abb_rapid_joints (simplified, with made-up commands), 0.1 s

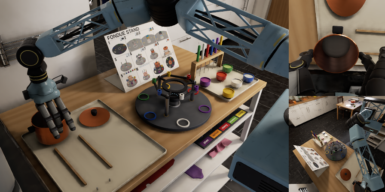R joints 4 75 56 66 -60 68 -124, 847 322 94, -1 1 -100, -100 8 1, 135, tips 0 -81 176, 30 125 157, 0 78 178, -30 121 160. Torso joints 643. Camera 71 637 727, 55 -61 -57, -74 -67 0
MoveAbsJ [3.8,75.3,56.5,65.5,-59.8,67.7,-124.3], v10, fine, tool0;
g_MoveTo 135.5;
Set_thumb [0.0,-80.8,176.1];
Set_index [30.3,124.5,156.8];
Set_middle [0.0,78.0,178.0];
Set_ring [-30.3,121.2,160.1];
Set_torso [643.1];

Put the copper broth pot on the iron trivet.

g_MoveTo 119.4;
Set_thumb [0.0,-72.8,176.1];
Set_index [30.3,124.2,157.0];
Set_middle [0.0,68.0,178.0];
Set_ring [-30.3,124.2,157.2];
